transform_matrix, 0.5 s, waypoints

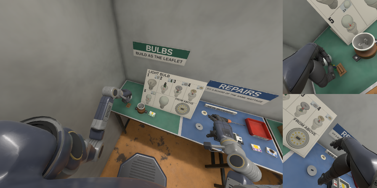R 393 -333 149, 47 -3 -88, 88 -6 47, 96, tips 15 -12 123, 21 106 124, 4 106 125, -13 107 122, -28 104 102. L 508 218 82, -1 0 -100, -95 32 1, 1, tips 17 -34 106, 18 -57 109, 6 -44 68, -10 -41 61, -21 -40 55. Base. Camera 106 16 704, 61 14 -78, 22 -98 0
right matrix: 0.065 0.882 0.466 0.393 0.998 -0.057 -0.030 -0.333 0.000 0.467 -0.884 0.149; gripper: 0.096; thumb: 0.015 -0.012 0.123; index: 0.021 0.106 0.124; middle: 0.004 0.106 0.125; ring: -0.013 0.107 0.122; little: -0.028 0.104 0.102
left matrix: -0.317 -0.948 -0.005 0.508 -0.948 0.317 0.002 0.218 0.000 0.006 -1.000 0.082; gripper: 0.001; thumb: 0.017 -0.034 0.106; index: 0.018 -0.057 0.109; middle: 0.006 -0.044 0.068; ring: -0.010 -0.041 0.061; little: -0.021 -0.040 0.055
base: 0.000 0.000 0.000

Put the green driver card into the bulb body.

right matrix: 0.064 0.882 0.466 0.393 0.998 -0.057 -0.030 -0.333 0.000 0.467 -0.884 0.149
left matrix: -0.678 -0.735 -0.026 0.505 -0.735 0.678 -0.002 0.201 0.019 0.018 -1.000 0.117; gripper: 0.000; thumb: 0.017 -0.036 0.105; index: 0.019 -0.052 0.106; middle: 0.006 -0.044 0.069
